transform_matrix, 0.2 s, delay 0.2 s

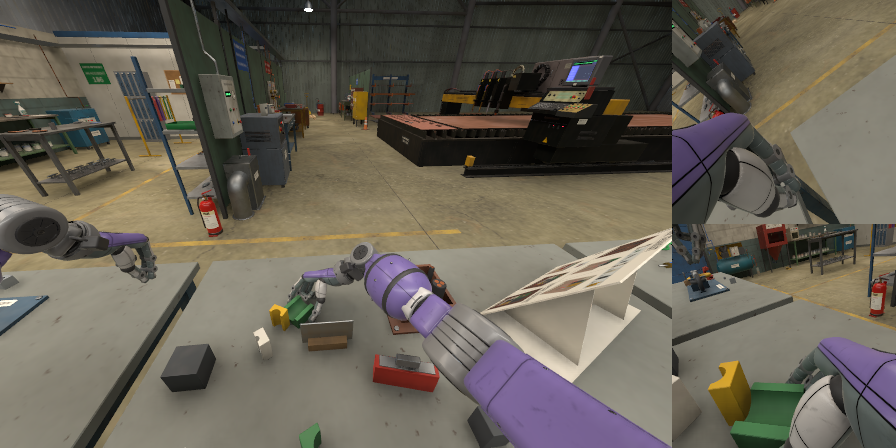R 568 52 19, -48 48 -73, 71 70 -1, 47, tips 15 5 124, 16 89 126, 6 44 74, -10 40 66. L 560 380 169, 0 0 -100, -100 4 0, 0, tips 15 -44 124, 24 -53 126, 6 -51 125, -10 -41 60. Base. Head -5 31. Camera 163 -7 519, 86 -7 -51, -8 -100 0
right matrix: -0.509 0.715 -0.480 0.568 0.526 0.699 0.484 0.052 0.682 -0.006 -0.732 0.019; gripper: 0.047; thumb: 0.015 0.005 0.124; index: 0.016 0.089 0.126; middle: 0.006 0.044 0.074; ring: -0.010 0.040 0.066
left matrix: -0.037 -0.999 -0.004 0.560 -0.999 0.037 0.004 0.380 -0.004 0.004 -1.000 0.169; gripper: 0.000; thumb: 0.015 -0.044 0.124; index: 0.024 -0.053 0.126; middle: 0.006 -0.051 0.125; ring: -0.010 -0.041 0.060
base: 0.000 0.000 0.000
head: -0.083 0.539

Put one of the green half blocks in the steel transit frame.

right gripper: 0.021; thumb: 0.016 0.023 0.123; index: 0.016 0.071 0.125; middle: 0.006 0.044 0.072; ring: -0.010 0.040 0.064
left thumb: 0.016 -0.047 0.123; index: 0.023 -0.051 0.125; middle: 0.006 -0.049 0.124; ring: -0.010 -0.042 0.060
